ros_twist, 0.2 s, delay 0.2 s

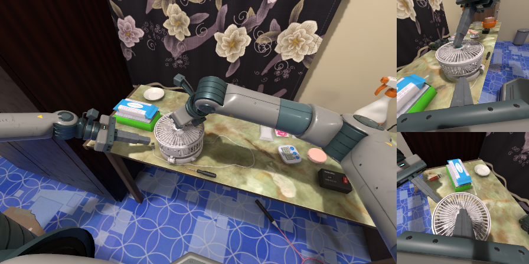R 553 235 135, 30 51 -80, 87 -50 1, 0. L 487 344 69, 43 -73 -53, -86 -51 0, 0. Base. Head 17 48. Camera 125 24 610, 64 20 -74, 30 -95 0

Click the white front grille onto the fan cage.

right_twist: {linear: {x: 0.002, y: 0.001, z: 0.043}, angular: {x: 0.00, y: 0.00, z: 0.00}}
right_gripper: {position: 0.001}
left_twist: {linear: {x: 0.002, y: 0.001, z: -0.001}, angular: {x: 0.00, y: 0.00, z: 0.00}}
left_gripper: {position: 0.001}
cmd_vel: {linear: {x: 0.000, y: 0.000}, angular: {z: 0.00}}
head: {pan: 0.00, tilt: 0.00}
